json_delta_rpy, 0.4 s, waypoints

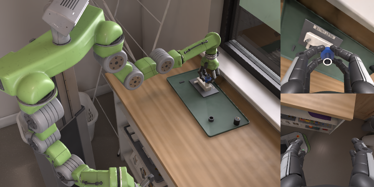R 489 -135 138, 26 34 -90, 93 -34 14, 126, tips 18 -74 147, 18 74 147, -18 74 147, -18 -74 147. L 319 711 91, 0 0 -100, 100 -8 0, 11, tips 19 14 145, 18 -14 145, -18 -14 145, -18 15 145. Base. Camera 918 -756 1391, -44 60 -67, 83 56 -4

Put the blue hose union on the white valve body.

{"right": {"position": {"x": 0.0, "y": 0.2, "z": 0.0}}, "left": {"position": {"x": 0.3, "y": 0.3, "z": -12.2}, "rotation": {"roll": 0.1, "pitch": 0.0, "yaw": 0.0}, "grip": 0.00, "thumb": {"thumb_x": -1.3, "thumb_y": -9.3, "thumb_z": -4.1}, "index": {"index_x": 1.0, "index_y": 15.0, "index_z": -6.9}, "middle": {"middle_x": 1.0, "middle_y": 13.9, "middle_z": -5.5}, "ring": {"ring_x": 1.0, "ring_y": -16.5, "ring_z": -7.0}}, "base": {"forward": 0.1, "left": 0.0, "turn_left": 0.0}}
